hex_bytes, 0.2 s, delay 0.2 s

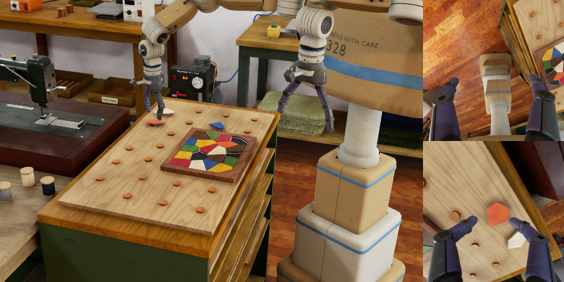R -193 786 1767, 0 100 0, -55 0 83, 59, tips 0 -38 146, 0 38 147. L 240 548 1220, 0 100 0, -71 0 71, 126, tips 0 75 146, 0 -74 147. Base. Camera 853, 1 45 89, 100 -1 0

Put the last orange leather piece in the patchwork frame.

80680B8068018007F1868800800800800800800800800800800800800000800800800800800800800800800
